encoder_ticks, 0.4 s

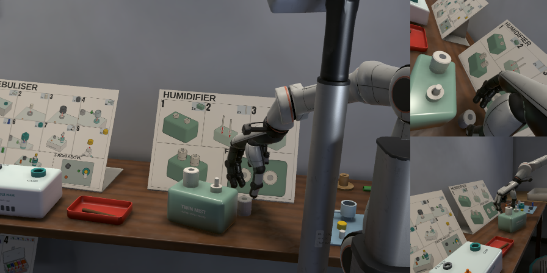R joints -26 -15 128 -5 35 -15, 472 231 80, 0 0 -100, 87 49 0, 52, tips 21 30 176, 34 103 178, 9 103 178, -14 57 94, -30 55 85. Torso joints 281. Camera -992 379 688, 95 -2 -31, -1 -100 5
1754,1875,3502,1988,2450,1873,52,21,30,176,34,103,178,9,103,178,-14,57,94,-30,55,85,281

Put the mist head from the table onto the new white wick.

1753,1892,3528,2006,2399,1883,52,21,30,176,34,103,178,9,103,178,-14,57,94,-30,56,85,281
